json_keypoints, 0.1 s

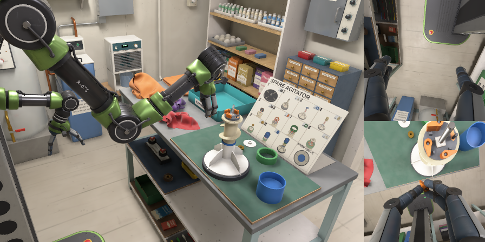R 627 -220 1124, 16 -6 -99, -15 -99 4, 0, tips 0 -10 145, 12 8 148, -12 6 146. L 152 220 844, 10 0 -99, -99 0 -10, 126, tips 0 75 145, 12 -74 147, -12 -74 147. Base. Camera 34 -1002 1645, 45 74 -50, 86 -50 3
{"right": {"points": [607.8, -212.7, 1242.3, 628.6, -210.2, 1123.7, 625.5, -230.0, 1124.5], "thumb": [0.0, -10.0, 145.5], "index": [11.5, 8.0, 147.6], "middle": [-11.5, 6.3, 146.5]}, "left": {"points": [140.2, 220.4, 963.0, 79.8, 220.3, 836.2, 225.1, 220.4, 851.1], "thumb": [0.0, 75.2, 145.4], "index": [11.5, -74.1, 146.5], "middle": [-11.5, -74.1, 146.5]}, "base": [0.0, 0.0, 0.000]}

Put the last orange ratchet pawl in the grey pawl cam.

{"right": {"points": [636.2, -263.4, 1290.5, 649.5, -262.2, 1170.8, 642.2, -280.9, 1171.5], "thumb": [0.0, -5.3, 143.3], "index": [11.5, 1.2, 145.1], "middle": [-11.5, 3.5, 145.5]}, "left": {"points": [140.1, 220.4, 963.1, 79.7, 220.3, 836.2, 225.0, 220.3, 851.1]}, "base": [-0.1, 0.1, 0.000]}
